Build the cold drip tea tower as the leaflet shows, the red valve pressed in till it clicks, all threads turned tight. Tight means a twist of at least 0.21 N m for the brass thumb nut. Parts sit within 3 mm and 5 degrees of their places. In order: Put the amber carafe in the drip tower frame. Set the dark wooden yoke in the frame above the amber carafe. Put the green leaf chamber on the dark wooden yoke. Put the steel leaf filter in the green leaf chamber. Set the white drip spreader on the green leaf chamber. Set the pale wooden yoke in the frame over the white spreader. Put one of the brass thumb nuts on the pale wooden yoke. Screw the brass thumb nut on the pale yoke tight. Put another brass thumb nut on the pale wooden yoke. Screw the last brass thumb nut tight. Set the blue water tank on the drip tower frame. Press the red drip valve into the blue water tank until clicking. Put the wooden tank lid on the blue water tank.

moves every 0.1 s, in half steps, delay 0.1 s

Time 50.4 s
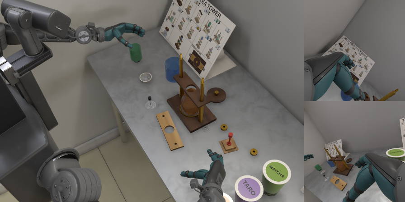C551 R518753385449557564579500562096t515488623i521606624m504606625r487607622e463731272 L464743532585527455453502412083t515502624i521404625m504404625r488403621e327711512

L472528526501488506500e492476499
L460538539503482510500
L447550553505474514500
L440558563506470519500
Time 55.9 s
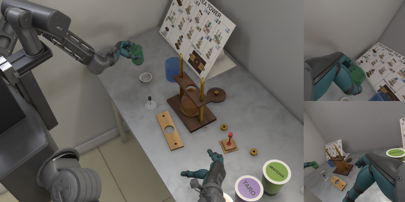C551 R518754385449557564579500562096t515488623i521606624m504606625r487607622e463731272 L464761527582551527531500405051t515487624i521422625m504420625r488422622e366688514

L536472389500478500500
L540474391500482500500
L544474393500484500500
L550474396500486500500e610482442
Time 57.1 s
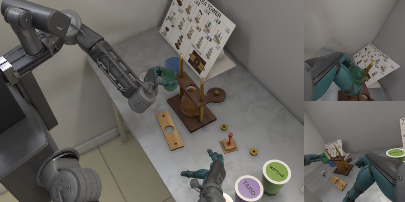C551 R518753385449558564579500562096t515488623i521606624m504606625r487607622e463731272 L504744475573552543551500414051t515487624i521422625m504420625r488422622e417691481

L577500513e531490451
L553512513500504498500e524490460
L529522509t498485498e514504477
L512518505e507508491
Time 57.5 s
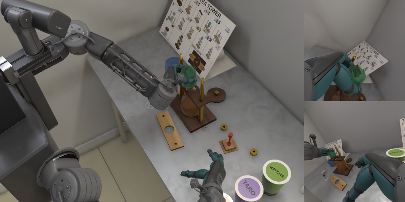C551 R518753385449558564579500562096t515488623i521606624m504606625r487607622e463731272 L519745477574552541549500413051t515487624i521422625m504420625r488422622e423691473

L504506502502502500500
hold
hold
hold
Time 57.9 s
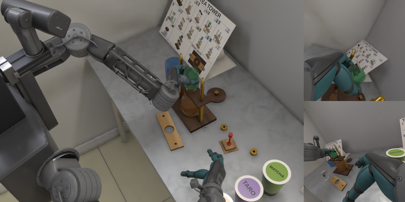C551 R518753385449557564579500562096t515488623i521606624m504606625r487607622e463731272 L520747477575552541548501412051t514487624i521422625m504420625r487421622e423691472

L500504500
L500506500
L500510500t501485498r501504499
L500510500
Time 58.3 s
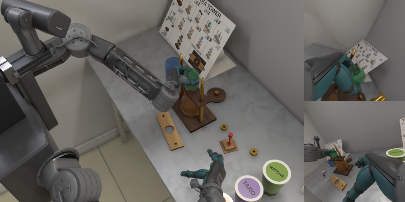C551 R518753385449557564579500562096t515488623i521606624m504606625r487607622e463731272 L520748477575552541548501412051t514487624i521422625m504420625r488421622e423692472

L500512500
L500512500e502516502
L500512500e500516504
L500510500e502516502
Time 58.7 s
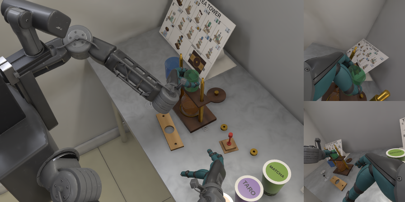C551 R518754385449557564579500562096t515488623i521606624m504606625r487607622e463731272 L520750477575552541548501412051t515487624i521422625m504420625r488422621e423694472

L500510500
L500512500
L500510500
L500506500
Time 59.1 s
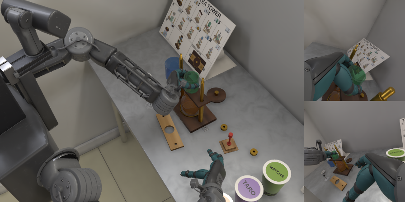C551 R518753385449557564579500562096t515488623i521606624m504606625r487607622e463731272 L520753477575552541548501412051t515487624i521422625m504420625r488422621e424696473

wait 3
L498504498
hold
hold
L500500500
hold
hold
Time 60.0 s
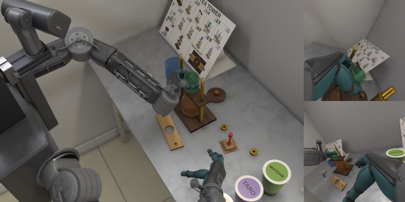C551 R518754385449557564579500562096t515488623i521606624m504606625r487607622e463731272 L520753477575552541548501412051t516487624i521422625m504420625r488422621e423696473

hold
Lt499487499i500506500m500504500r500502500
L498502500t499494500i500502500m500502500r500501500
L498504498t500501500i500499500m500499500r500499500
Lt500503500i500497500m500497500r500497500
Lt500504500i500495500m500495500r500495500
Lt499510500i500489500m500490500r500489500
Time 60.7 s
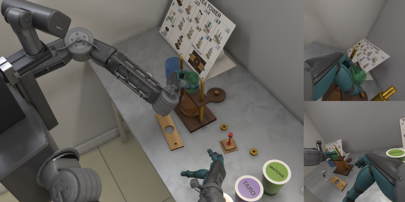C551 R518753385449557564579500562096t515488623i521606624m504606625r487607622e463731272 L520753477575552541548501412056t516490624i521419625m504418625r488420621e423696473

Lt499507500i500491500m500493500
hold
hold
Lr499499500
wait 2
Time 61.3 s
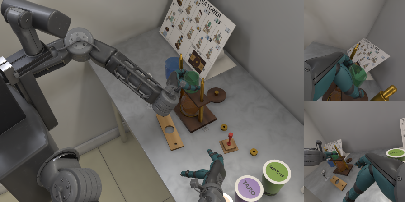C551 R518753385449557564579500562096t515488623i521606624m504606625r487607622e463731272 L520753477575552541548501412072t515497624i521410625m504410625r487409621e423696473

L498498500t500499500
L492494497e497504508
L485490493e493506515
L479488490e493502515
L477484488e490500517
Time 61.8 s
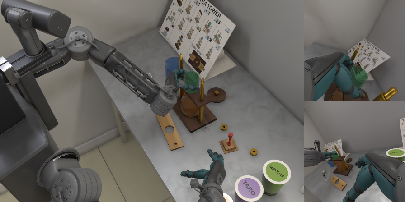C551 R518753385449557564579500562096t515488623i521606624m504606625r487607622e463731272 L517751475575552541548500412072t515497624i521410625m504410625r487409621e422697475

L477482486e488502519
L477484486e491500515
L485488491e493496509
Le498500504
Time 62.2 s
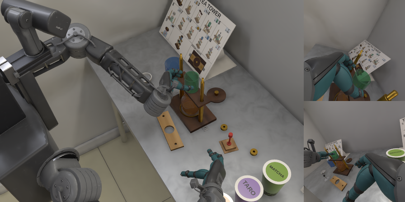C551 R518754385449557564579500562096t515488623i521606624m504606625r487607622e463731272 L513748473575552541548500412072t515497624i521410625m504410625r487409621e420697478

hold
L500502500
hold
Lt500501500i499498500m500503499
Lt500505500i498494500m500521493r500513498
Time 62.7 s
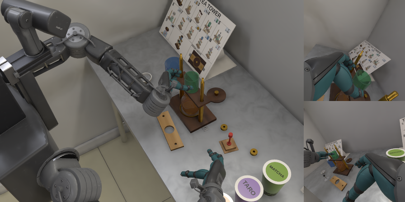C551 R518754385449557564579500562096t515488623i521606624m504606625r487607622e463731272 L512748473575552541548500412072t515497624i521410625m504410625r487409621e420697479

Lt500511500i496489500m501537477r501536486
Lt500513499i495488499m502539462r502548461
Lt500510498i496492498m502524462r502533453
Lr502514462
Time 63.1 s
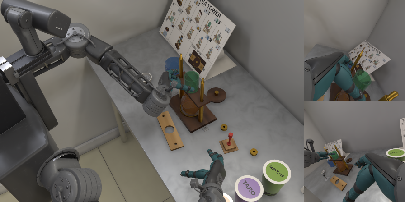C551 R518753385449557564579500562096t515488623i521606624m504606625r487607622e463731272 L512748473575552541548500412070t515509624i516396625m505452594r489454594e420697479

Lm500503490r501502482
Li500497499m500501494
Lt500496501i500502500r500500498
L488496499500504500500t500482502i500512501
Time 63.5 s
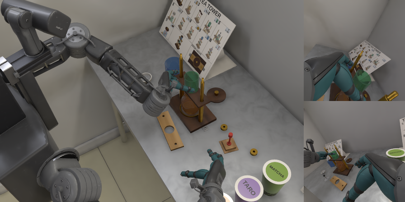C551 R518753385449557564579500562096t515488623i521606624m504606625r487607622e463731272 L512748473575552541548500412069t515511623i515398625m506457575r490460567e420697479

L472492497500508498500e477498532
L462492503503516494500t500487500e466480541
L457498510505524490500t500489500i500507499e453466550
L454502518505532490500t500488500i500509500e440472561
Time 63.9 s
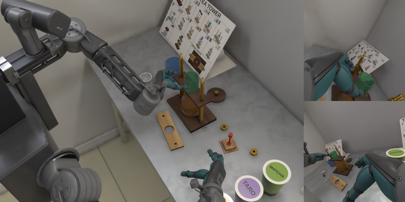C551 R518754385449557564579500562096t515488623i521606624m504606625r487607622e463731272 L507747473580549535540500408045t515494624i515410626m506457575r490460566e416695484

L452506524503536490500t500487500i500510500e430478566
L453508526501536488500t501490500i500511500e426478560
L457510528501536488500t501497500i500507500e423482555
L461510529499538490500t500497499i500505499m500500499r500500499
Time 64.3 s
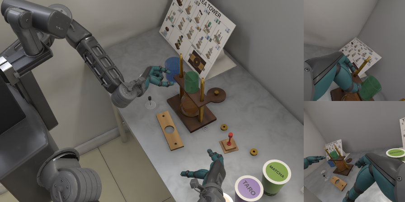C551 R518754385449557564579500562096t515488623i521606624m504606625r487607622e463731272 L496748478591541511512500401024t515480625i515424626m506457575r490460566e398688500

L461512531499538490500t500498500i500504500
L463510533499538490500t500497499i500506499
L465512533499538492500t500501500i500501500
L467510535499538494500t500498500i500503500
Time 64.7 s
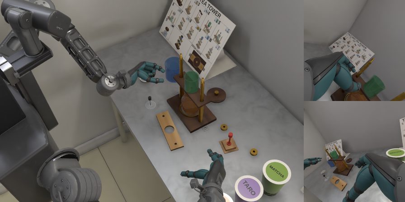C551 R518753385449557564579500562096t515488623i521606624m504606625r487607622e463731272 L489750484593535484483500401020t515478624i515429625m506457574r490460566e380687510

L469510537498538496500t500501500i500499500
L470510540498540498500t500497500i500503500
L474510542498540498500t499500500i500499500
L478508542500538502500
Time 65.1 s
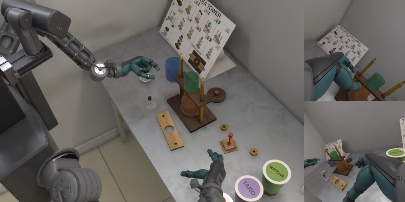C551 R518754385449557564579500562096t515488623i521606624m504606625r487607622e463731272 L482752491585532458456500410018t515477624i516430625m506457574r490460566e361690515

L480508542503538506500t500501500
L484506543507538509500
L488506543511536513500
L492506539515532517500m500500501
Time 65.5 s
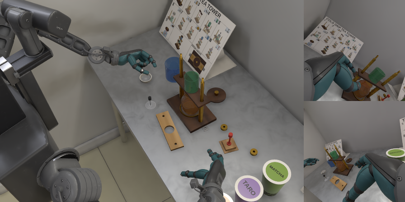C551 R518754385449557564579500562096t515488623i521606624m504606625r487607622e463731272 L478754498571539441436500423020t515477624i516428625m506457574r490460566e350695516

L497506534518528520500
L498506526520524520500
L501504516524520520500
L504506504528518521500
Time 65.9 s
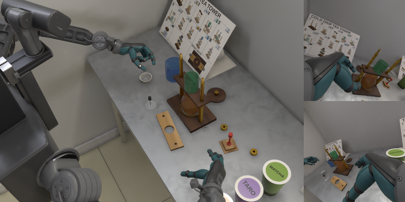C551 R518753385449557564579500562096t515488623i521606624m504606625r487607622e463731272 L477756504552556435422499437020t515477624i516428625m506457575r490460566e346705516

L504506496528516521500
L503508490530512523500
L501510484532510523500
L502510478532510521500e541438490
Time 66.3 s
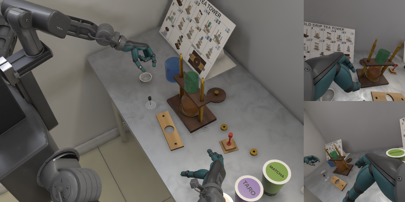C551 R518754385449557564579500562096t515488623i521606624m504606625r487607622e463731272 L477758503535576446416500446020t515477624i516428625m506457575r490460566e352695516

L502514474532508521500e531466493
L501516468532506521500e526490496
L501518466532504519500e528496497
L501522464534504519500
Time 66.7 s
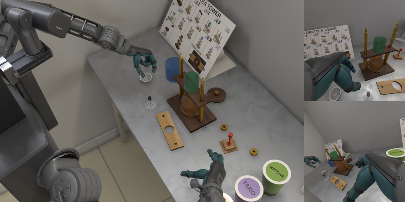C551 R518754385449557564579500562096t515488623i521606624m504606625r487607622e463731272 L476762498520591464413499450020t515477624i516428625m506457575r490460566e360687514

L501524462534504519500
L500530460534504519500
L498540458532504519500
L499548464527502516500
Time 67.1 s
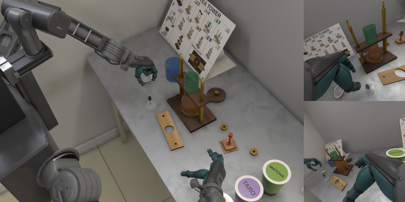C551 R518754385449557564579500562096t515488623i521606624m504606625r487607622e463731272 L475770490505599491412500452020t515477624i516428625m506457575r490460566e373684511

L500550474519500510500
L499536486510500505500
L498516496
hold
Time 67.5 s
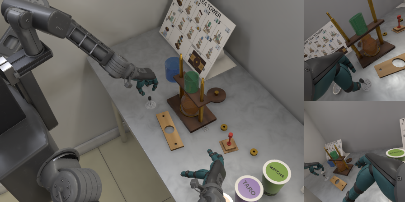C551 R518754385449557564579500562096t515488623i521606624m504606625r487607622e463731272 L475777487500600500412500452020t515477624i516428625m506457575r490460566e380686509

hold
L500516500t500499500i500502500
L502532502t500498500i500503500m500500499
L502544500t500493499i500507499m500500498r500500498
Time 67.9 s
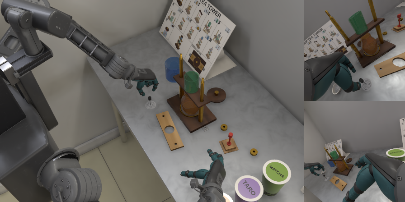C551 R518754385449557564579500562096t515488623i521606624m504606625r487607622e463731272 L475779487500600500412500452019t515477624i516429625m506457575r490460566e380687509

L500542500t500499500i500502500m500499500r500500501
L498536500t500495499i500506499m500500499r500500499
L500528500t500501500i500501500m500500501r500500501
Lt500502501i499498500m500500501
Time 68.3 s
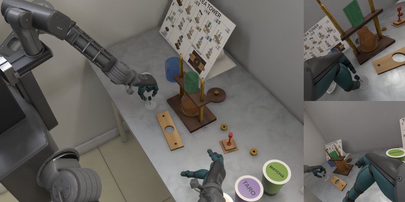C551 R518754385449557564579500562096t515488623i521606624m504606625r487607622e463731272 L476788487500600500412500452011t515472623i516435625m506457573r490460565e383693509

L500504500t500503501r500500501
hold
hold
Lt500495500i500504500
hold
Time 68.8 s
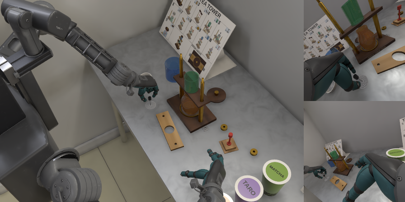C551 R518754385449557564579500562096t515488623i521606624m504606625r487607622e463731272 L475788487500600500412500452016t515475624i515431625m506457574r490460566e383693509

Lt500495500i500504500
Lt500496500i500504500
Lt500496500i500504500
Lt500496500i501504500
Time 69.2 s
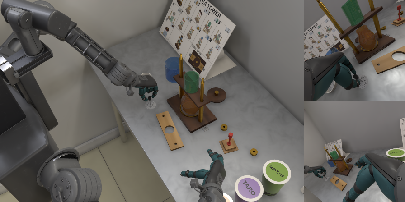C551 R518753385449557564579500562096t515488623i521606624m504606625r487607622e463731272 L476788487500600500412500452007t515469624i515436625m506457574r490460566e383693509

Lt500496500i501505500
Lt500496500
Lt500499500i500501500
Lt500495498i500505498m500500499r500500499
